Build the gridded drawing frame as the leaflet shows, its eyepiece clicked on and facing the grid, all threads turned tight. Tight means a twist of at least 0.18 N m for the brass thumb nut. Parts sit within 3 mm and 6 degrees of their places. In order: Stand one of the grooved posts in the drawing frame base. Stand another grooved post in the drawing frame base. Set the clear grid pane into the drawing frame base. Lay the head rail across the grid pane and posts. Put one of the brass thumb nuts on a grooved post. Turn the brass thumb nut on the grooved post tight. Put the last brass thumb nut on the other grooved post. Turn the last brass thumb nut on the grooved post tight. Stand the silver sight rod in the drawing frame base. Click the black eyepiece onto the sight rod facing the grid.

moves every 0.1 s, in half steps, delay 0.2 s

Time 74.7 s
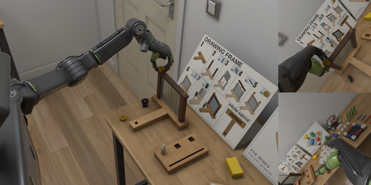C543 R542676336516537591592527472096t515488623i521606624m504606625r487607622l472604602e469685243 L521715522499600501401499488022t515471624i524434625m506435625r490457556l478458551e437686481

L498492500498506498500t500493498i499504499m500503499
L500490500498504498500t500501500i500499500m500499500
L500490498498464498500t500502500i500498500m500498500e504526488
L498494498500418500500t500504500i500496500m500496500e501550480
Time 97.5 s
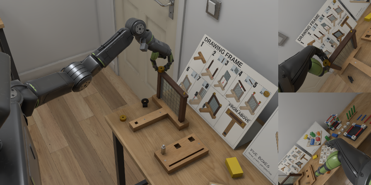C543 R542676336516537591592527472096t515488623i521606624m504606625r487607622l472604602e469685243 L521714522499600500401499487022t516472624i524435625m506434625r490459557l479460552e441688478

L496498499498508498500t500499500i500501500m500501500r500501501l500501501
L498498498500494500500t501501500i500498500m500499500
L498498498500450502500t501503500i500496500m500496500
L498500500500412502500t500504500i500496500m500496500
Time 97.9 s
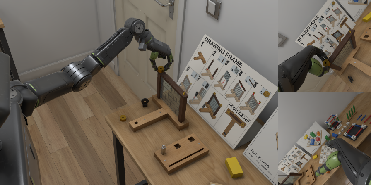C543 R542676336516537591592527472096t515488623i521606624m504606625r487607622l472604602e469685243 L521714522500600500401500487025t516474624i524433625m506433626r490459557l478460552e441689478

L498498500500398500500t500503500m500497500
L498498498500394498500i500498500r500500502l501500502
L498498498500392500500t499501500r500500506
L498498500500390500500t499495500i500505500m500506500r500500508l501501507
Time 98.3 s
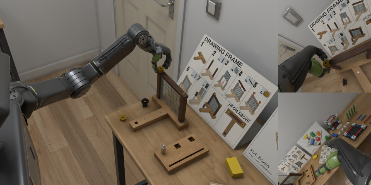C543 R541676336516537591592527472096t515488623i521606624m504606625r487607622l472604602e469685243 L521714522500600499426500433032t516477624i524430625m506429626r490460558l478460553e440695476

L498496500500390500500t499495500i500505500
L498496498500404502500i500505500l500500504
L498496498500438502500t500496499m500502498
L496496499502484502500t502489497i499504498m500505497r500500498l500499498
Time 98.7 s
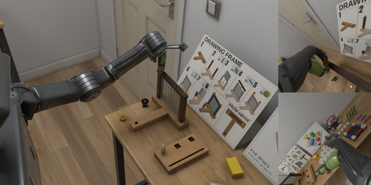C543 R542676335516537591592527472096t515488623i521606624m504606625r487607622l472604602e469685243 L521714522501600500496500400026t515474624i524433625m506434626r490460566l479461559e451692468

L496498501500544500500t503482495i499507497m499508496r500500497e466526521
L496498501500588500500i499508497l501500497
L494498501500606500500i499509498m500508498r500500497l501500498
L496498501500610500500t500484496r500500497l501500498
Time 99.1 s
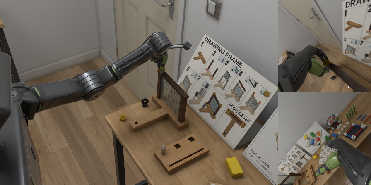C543 R542676335516537591592527473096t515488623i521606624m504606625r487607622l472604602e469685243 L521714521500600500481500402022t516472624i524433625m506435624r490460563l479460557e450692469

L498496500500610500500r500500497l500500498
L500496500500610498500r500500497l500500498
L500498500498608498500
L498496498498596498500t500489497i499507498m500505498l500500499
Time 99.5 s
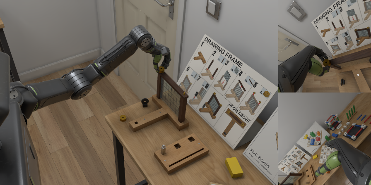C543 R541676336516537591592527472096t515488623i521606624m504606625r487607622l472604602e469685243 L520714522499600500416499446022t516472624i524433625m506435625r490460560l479460555e439694476

L498496498500562498500t500497499i500502499m500502499r500500501l500500501
L498496498500520498500t500501500i500499500m500499500
L498498498500464500500t500503500i500496500m500496500
L496498499500418500500t500503500i500495500m500495500
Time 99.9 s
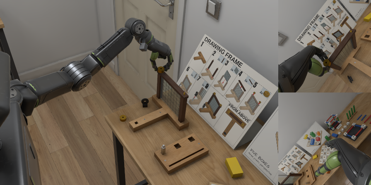C543 R542676336516537591592527472096t515488623i521606624m504606625r487607622l472604602e469685243 L521714522500600499401500489025t516474624i524433625m506435625r491460560l479460555e440688478

L496498497500398500500i500497500
L498498498500394500500t500502500m500497500r500500502l500500501
L500498500500392500500r500500503l500500502
L500498500500390500500t499495500i500504500m500504500r500500505l500501504
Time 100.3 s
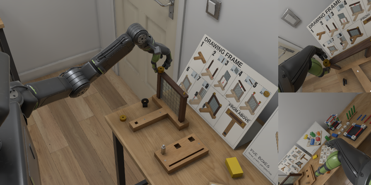C543 R541676336516537591592527472096t515488623i521606624m504606625r487607622l472604602e469685243 L520714521500600499430499429032t516476624i524429625m506430625r491460561l479460555e440695475

L500498500500390500500t499495500
L498496500502398502500i500504500m500505500
L496494497502430502500t500500499i500499500m499500500
L496494497502474502500t501493498i499502499m500502499r499500499
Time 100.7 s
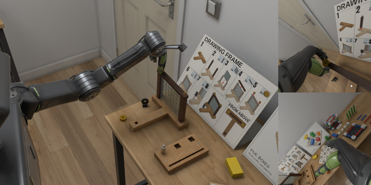C543 R542676336516537591592527472096t515488623i521606624m504606625r487607622l472604602e469685243 L521714522501600499492499400026t515473624i524432625m506432625r491460565l478461559e450692469

L496498501500534500500t502486497i499505499m500505498r500500497l501499498
L495500503500582500500t502482495i499508498m500508497r500500497
L493498503500604500500t501485496i499508498m500508497r500500497l501499497e428544543
L496498501500608500500t500485496i499510498m500509497r500500497
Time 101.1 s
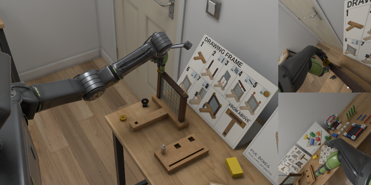C543 R542676335516537591592527472096t515488623i521606624m504606625r487607622l472604602e469685243 L521714521500600500494500400023t516470624i524432625m506433625r490460564l479461558e454689466

L498498500500610500500r500500497l500500498
L500498500500610500500t499485495i499509498r500500497l500500498
L500498500500608498500t499484495l500500498
L498498500498600498500r500499497l500499498
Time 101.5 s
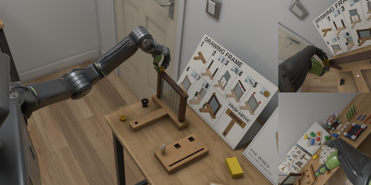C543 R541676336516537591592527472096t515488623i521606624m504606625r487607622l472604602e469685243 L520714521499600500418499442022t516471624i524433625m506434625r490460560l479460555e439694476

L498498500498566498500
L498498498500526498500
L498498498r499499499l500499498
hold
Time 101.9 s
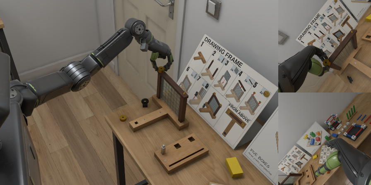C543 R542676336516537591592527472096t515488623i521606624m504606625r487607622l472604602e469685243 L521714522500600499401500487022t516471624i524433625m506434625r490459557l479459553e440688478

Lt500487496i499506498m500506497r500499499
L498498500500506500500t500495499i500502499m500503499r501500500l500500501
L500498500t500501500i500499500m500499500
L500498500500470500500t500503500i500497500m500497500r500501501
L498498500500424500500t500504500i500496500m500496500l500501501
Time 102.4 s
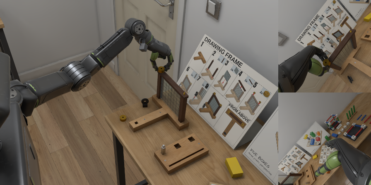C543 R542676336516537591592527472096t515488623i521606624m504606625r487607622l472604602e469685243 L521714522500600500401500489023t516471624i524433625m506434625r490458556l478458551e440688478

L496500499500400500500
L498498498500394500500t500502500i500499500
L500496498500392500500r500500501l501500501
L500496500500390500500t499497500i499502500m500503500r500501509l501502507
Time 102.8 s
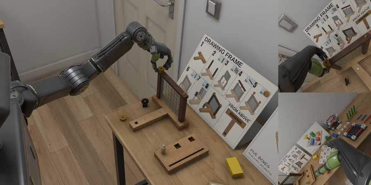C543 R542676336516537591592527472096t515488623i521606624m504606625r487607622l472604602e469685243 L521714522499600500415499447031t516475624i524429625m506430625r490459557l478459553e438694477

L500498500500390500500t499496500i499504500m500504500
L498496498500394500500m500504500
L496496497502424502500i500504500m500503500
L496496497502464502500i500499500m500501500
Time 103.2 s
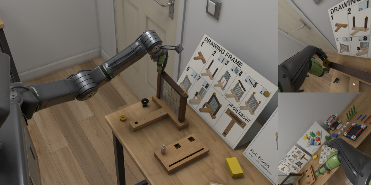C543 R542676335516537591592527472096t515488623i521606624m504606625r487607622l472604602e469685243 L521714522501600499479499402027t515474624i523431625m506432625r491460565l479461558e449692470

L496498501500520500500t501491498i500502500m500503499r500499498l500499498
L495498503498574500500t502484495i499505498m500507497r500500497l501500497
L495498503500602502500i499507498l501499497
L496498501500608500500t501485496i499507498m500508497r500500497l501499497
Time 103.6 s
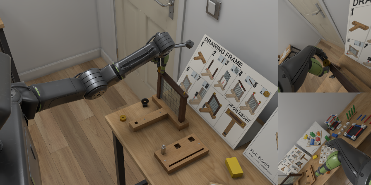C543 R542676335516537591592527472096t515488623i521606624m504606625r487607622l472604602e469685243 L521714521500600500498500400024t515471624i524432625m506433625r490460565l479461558e451691468

L498498500500610500500t500486496r500500497e441510537
L498498500500610498500l500500498
L500498500500608498500r499500497l500500498
L500496500498604498500t499487496m500507497
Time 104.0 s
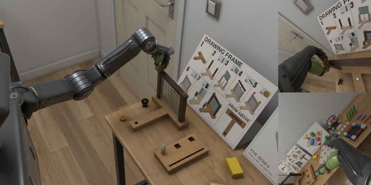C543 R541676336516537591592527472096t515488623i521606624m504606625r487607622l472604602e469685243 L521714522499600500435499424022t516470624i523432625m506434625r491460562l479460555e441695474

L498496498498578498500t500494499i500503500m500503499r500500499
L498496498500540498500t500501500i500499500m500499500r501500502l500500501
L498498498500486500500t500503500i500497500m500497500e506514491
L498498500500430500500t500503500i500497500m500497500
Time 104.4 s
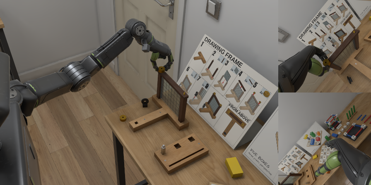C543 R542676336516537591592527472096t515488623i521606624m504606625r487607622l472604602e469685243 L521714522499600500401499485023t516471624i524432625m506433625r490460559l479460553e440688478

L496498499500400500500
L498496500500392500500i500501500e517530470
L500498500500390500500t500502500i500501500m500499500r499500501l500500501
L500498498500390500500t499499500m500502500r499500505l500501505
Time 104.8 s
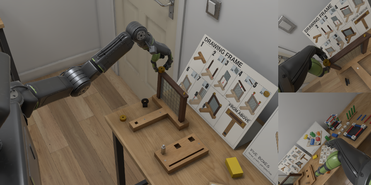C543 R542676336516537591592527472096t515488623i521606624m504606625r487607622l472604602e469685243 L521714522499600500414499449029t516474624i524429625m506430625r491460561l479460555e439694476

L498498498500392500500t499497500i500504500m500504500
L498496498500394502500m500504500
L498496500502420502500i500504500m500503500
L498496500502458502500t501496499i500500499
